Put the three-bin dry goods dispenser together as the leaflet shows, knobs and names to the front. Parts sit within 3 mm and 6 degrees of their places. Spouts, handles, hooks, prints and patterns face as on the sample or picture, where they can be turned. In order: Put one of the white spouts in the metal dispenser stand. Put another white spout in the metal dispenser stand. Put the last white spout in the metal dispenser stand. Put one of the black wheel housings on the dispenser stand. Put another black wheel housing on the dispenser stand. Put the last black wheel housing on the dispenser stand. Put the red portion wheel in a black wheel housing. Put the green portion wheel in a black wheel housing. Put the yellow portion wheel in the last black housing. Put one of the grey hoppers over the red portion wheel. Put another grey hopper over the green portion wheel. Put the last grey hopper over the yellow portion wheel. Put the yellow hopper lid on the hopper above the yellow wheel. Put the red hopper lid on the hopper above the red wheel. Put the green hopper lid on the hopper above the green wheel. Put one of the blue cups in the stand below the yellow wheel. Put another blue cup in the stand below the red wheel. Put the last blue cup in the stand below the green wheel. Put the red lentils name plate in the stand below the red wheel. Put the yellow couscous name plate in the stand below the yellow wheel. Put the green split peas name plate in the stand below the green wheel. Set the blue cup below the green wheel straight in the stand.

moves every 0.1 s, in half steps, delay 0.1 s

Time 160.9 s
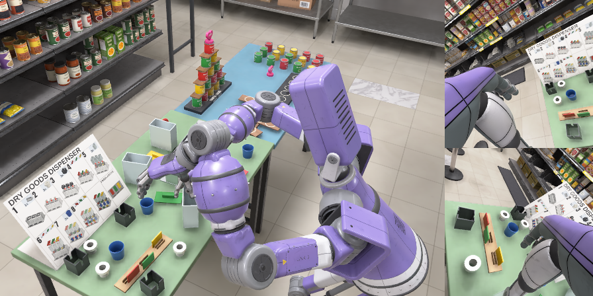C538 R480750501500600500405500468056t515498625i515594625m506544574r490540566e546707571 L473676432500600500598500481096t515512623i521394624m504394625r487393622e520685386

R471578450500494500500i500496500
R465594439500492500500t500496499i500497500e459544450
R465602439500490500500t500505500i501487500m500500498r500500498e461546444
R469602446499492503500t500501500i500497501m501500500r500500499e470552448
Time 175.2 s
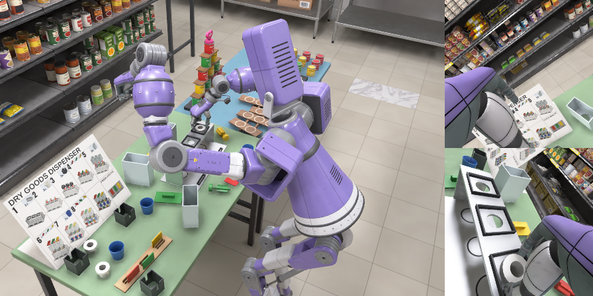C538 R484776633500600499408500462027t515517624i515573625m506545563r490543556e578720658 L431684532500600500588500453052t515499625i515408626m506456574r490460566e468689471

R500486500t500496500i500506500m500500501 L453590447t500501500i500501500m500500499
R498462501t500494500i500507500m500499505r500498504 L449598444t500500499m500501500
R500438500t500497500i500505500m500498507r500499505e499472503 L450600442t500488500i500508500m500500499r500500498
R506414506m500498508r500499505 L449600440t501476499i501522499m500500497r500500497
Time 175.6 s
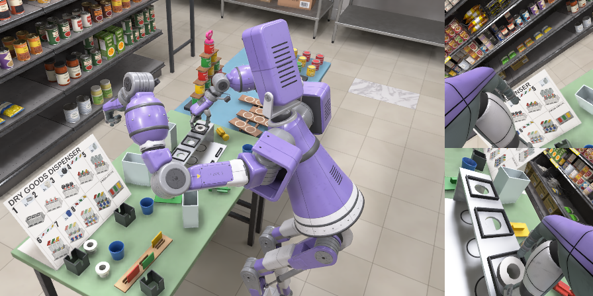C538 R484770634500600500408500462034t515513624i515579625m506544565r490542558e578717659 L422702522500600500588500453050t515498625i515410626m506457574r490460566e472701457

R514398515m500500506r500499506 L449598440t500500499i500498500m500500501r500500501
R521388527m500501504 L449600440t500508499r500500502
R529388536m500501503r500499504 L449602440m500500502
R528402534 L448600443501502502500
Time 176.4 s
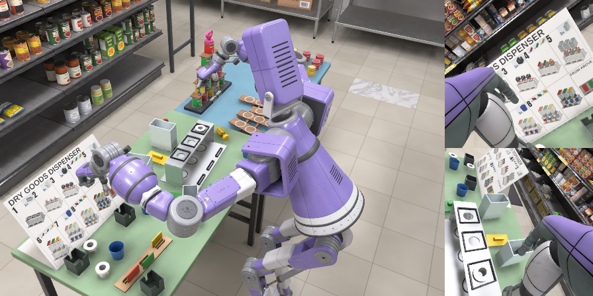C538 R492731643500600500408500462035t515512624i515581625m506544574r490540566e584706659 L399749494500600500588500452048t515497624i515410626m506457574r490460566e481715444

L459610453
L468614463
L478616476
L490606487e496528512
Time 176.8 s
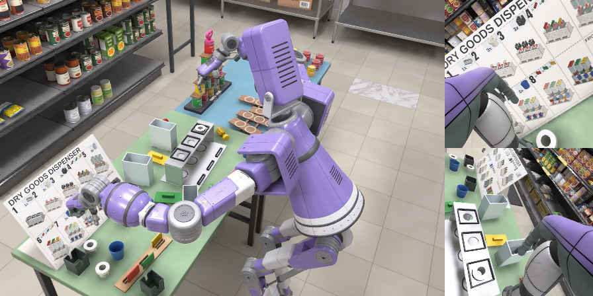C538 R492730644500600500408500462035t515512624i515581625m506544574r490540566e583705659 L392771486500600500588500452048t515497624i515410626m506457574r490460566e480722446

L497590495500502500500e496522512
L500564500
L501540502
L500520500
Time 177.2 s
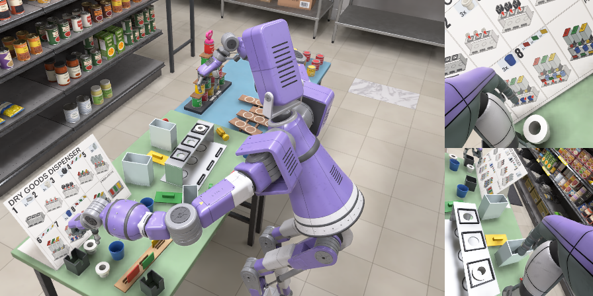C538 R492731644500600500408500462035t515512624i515581625m506544574r490540566e583705659 L391789485501600500587500451048t515497624i515410626m506457574r490460566e479726448

hold
hold
L499508503t500496500
L498520504t500493500i500503499
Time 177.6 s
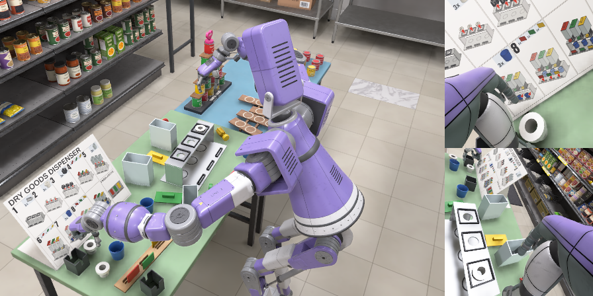C538 R492730644500600500408500462035t515512624i515581625m506544574r490540566e583705659 L391790485500600500587500451048t515497624i515410626m506457574r490460566e479727448

L497530502
L497534499t500494501i500504500
L500530500t500495500i500506500
L501522502i500506500
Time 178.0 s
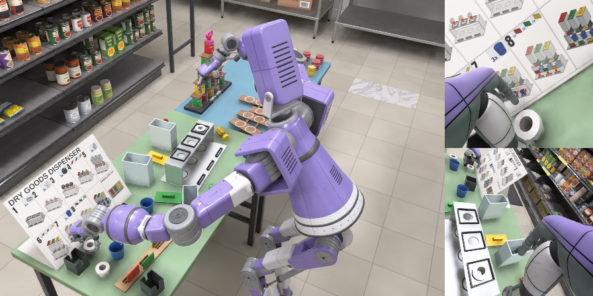C538 R492731644500600500408500462035t515512624i515581625m506544574r490540566e583705659 L390797486501600500587500451038t515488625i515415625m506457574r490460566e478730451

L500510500i500505500
Lt500497500i500505500
Li500505500
Lt500497500i500505500
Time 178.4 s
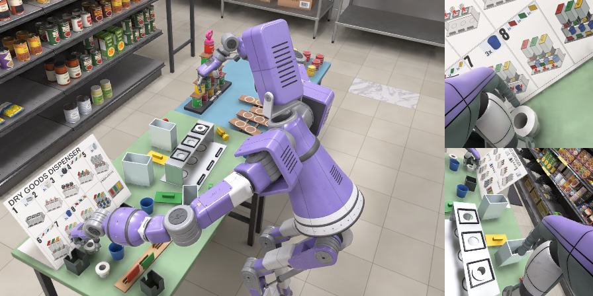C538 R492731644500600500408500462035t515512624i515581625m506544574r490540566e583705659 L390798486500600500587500451032t515485624i515421625m506457574r490460566e478731451

Lt500496500i500505500
Lt500496500i500504500
Lt500499500i500502500
Lt501493499i501507499m500500498r500500498
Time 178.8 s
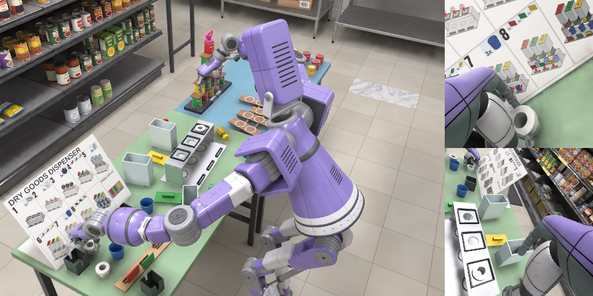C538 R492731644500600500408500462035t515512624i515581625m506544574r490540566e583705659 L390798486500600500587500451028t515483624i515424625m506457574r490460566e478731451

Lt501488498i501512498m500500497r500500497
Lt501486498i501514498m500500497
L500494500t501485498i501515498m500500497r500500497
L500484500i502514497m500500497r500500497
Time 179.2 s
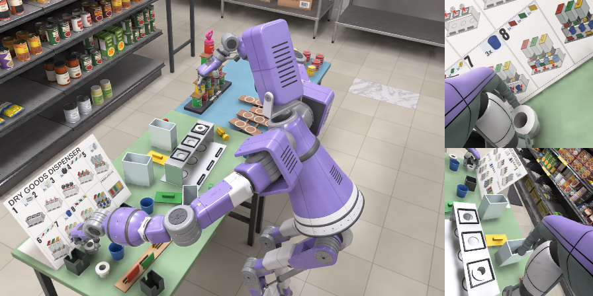C538 R492731644500600500408500462035t515512624i515581625m506544574r490540566e583705659 L390798486500600500587500451026t515482624i515426625m506457571r490460564e478730451

L502474503i502515497m500500497
L504468507500502500500t501485497m500500497r500500497
L517464520499506498500
L532460537499510498500i501514497m500500497r500499497
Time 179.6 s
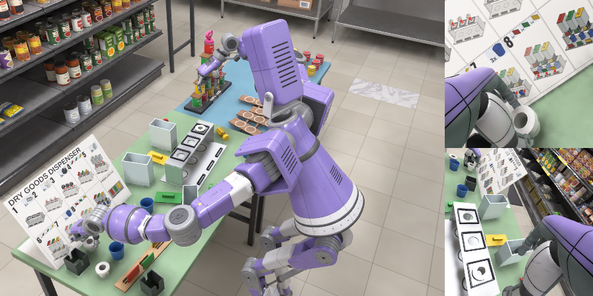C538 R492731644500600500408500462035t515512624i515581625m506544574r490540566e583705659 L392792488501600500586499450026t515482624i516427625m506456567r490460560e479728449

L550452554498512497500
L565442570498514497500m500500497r500499498
L571440576498516497500
L574436581497518495500m500499498r500499498e502476492
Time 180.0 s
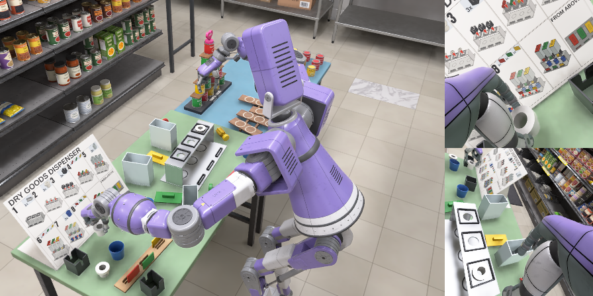C538 R492731644500600500408500462035t515512624i515581625m506544574r490540566e583705659 L405780502502600498580497441026t515482624i515427625m506456564r490458557e482723444

L575438583497518495500e496478500
L573440584497518495500
L575444587497518495500
L576448592497518495500
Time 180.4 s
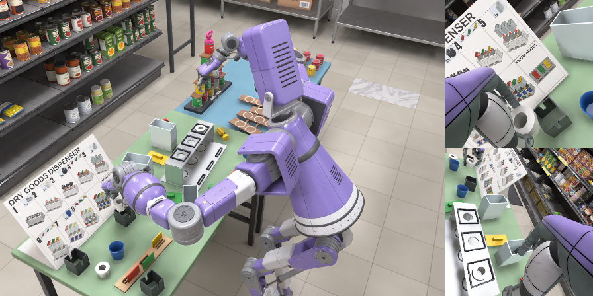C538 R492730644500600500408500462035t515512624i515581625m506544574r490540566e583705659 L420768518504600495573493432026t515482624i515427625m506455563r490458556e480720445

L576454596497518495500
L572462597497518495500
L573470603497518495500e458498566
L570478605497518495500
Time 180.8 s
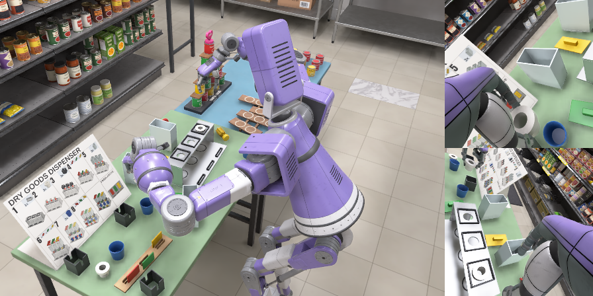C538 R492731644500600500408500462035t515512624i515581625m506544574r490540566e583705659 L436759539506599491563489423026t515482624i515427625m506455563r490458556e472720457

L567488609495518496500
L563498609496518498500
L563506614498518497500
L561512613498518497500
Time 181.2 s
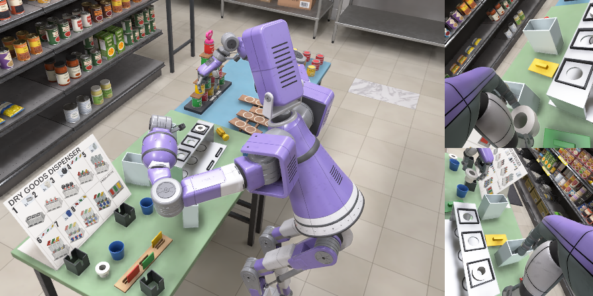C538 R492730644500600500408500462035t515512624i515581625m506544574r490540566e583705659 L452757566508599487549485414026t515482624i515427625m506455563r490458556e464722479

L554516603496516498500e488504602
L550516592496514498500e495498595
L537516571499512498500
L524518546500508500500
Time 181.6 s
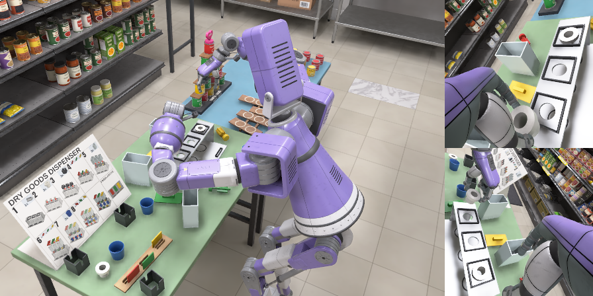C538 R492730644500600500408500462035t515512624i515581625m506544574r490540566e583705659 L462761586508598483540481410026t515482624i515427625m506455563r490458556e462723499

L514522522500504500500
L505524509500502500500
L500518500
hold
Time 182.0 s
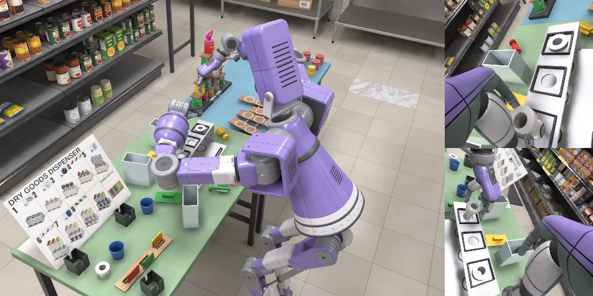C538 R492731644500600500408500462035t515512624i515581625m506544574r490540566e583705659 L464765589507598482538481409026t515482624i515427625m506455563r490458556e463725502

hold
L501510497
L502520496
L501520497
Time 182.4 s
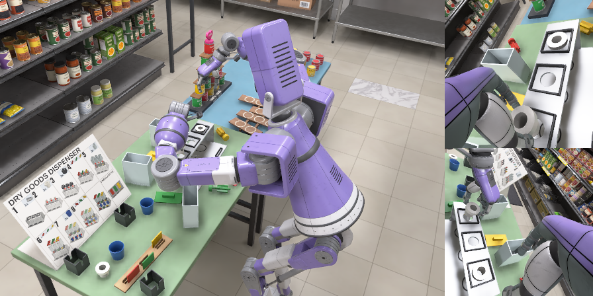C538 R492731644500600500408500462035t515512624i515581625m506544574r490540566e583705659 L464767589507598483538481409026t515482624i515427625m506455563r490458556e463727501

L500514500
L499510503
L498506504
L498506504503500501500
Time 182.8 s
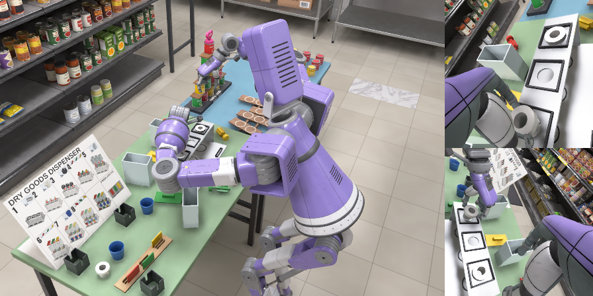C538 R492731644500600500408500462035t515512624i515581625m506544574r490540566e583705659 L464770589507598483538481409026t515482624i515427625m506455563r490458556e463728501

L500508500506500501500
L503514493513500506500
L503518489520500509500
L502522487520500509500
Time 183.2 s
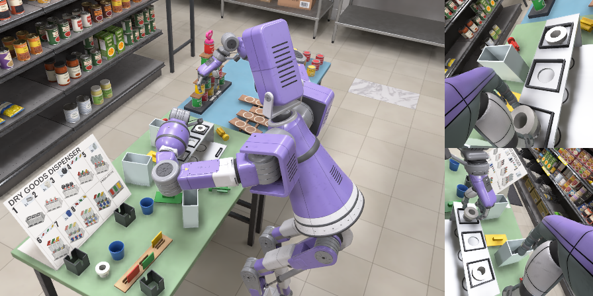C538 R492731644500600500408500462035t515512624i515581625m506544574r490540566e583705659 L464772589504599490538489408026t515482624i515427625m506455563r490458556e464731496

L504524491519500507500
L504516495
L502504499503500501500
hold
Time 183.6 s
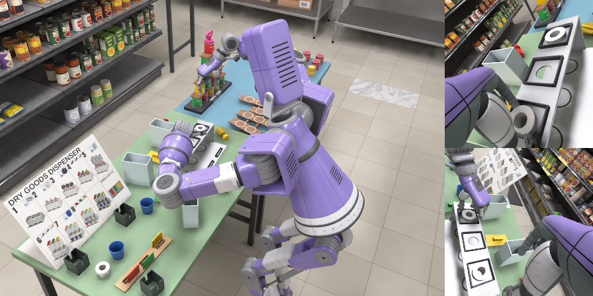C538 R492730644500600500408500462035t515512624i515581625m506544574r490540566e583705659 L465776588500600500538500408026t515482624i515426625m506455563r490458556e465735490

hold
L499504498t501489498i501511498r500499500
Lt500496500i500504500r500499500
R500500500 L500506500t500501500i500499500r500501500
L500504500t500502500i500499500r500501500
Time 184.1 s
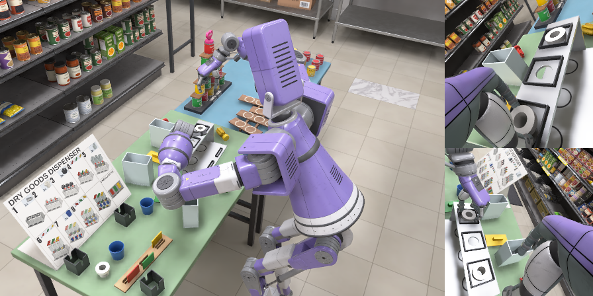C538 R492730644500600500408500462035t515512624i515581625m506544574r490540566e583705659 L465776588500600501538501408027t515482624i514426625m506455563r490457556e465735490

L499496498t500502500i500498500
L499482498t499503500i500498500
L497458499500498500500t499505500i500495500m500500502r500500502
L499444498502496499500m500501506r500501505e490468504
